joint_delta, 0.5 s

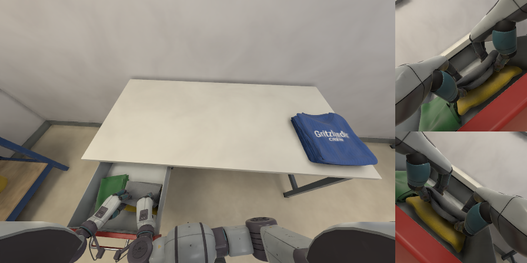R joints 26 9 -96 105 -50 -90 83, 247 249 709, 37 7 -93, 91 18 38, 5, tips 24 40 153, 27 66 154, 9 63 155. L joints 42 83 -112 119 -80 -54 137, 254 376 708, 36 -12 -93, -88 28 -38, 6, tips 23 -46 153, 30 -73 154, 6 -71 155. Torso joints 525. Base. Head 0 55. Camera 153 0 1489, 57 0 -82, 0 -100 0

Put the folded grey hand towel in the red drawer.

R501500498502511497501495t502538484i502479490m498486492 L498500499501502502498494t503466485i499520492m501513494 B500500500
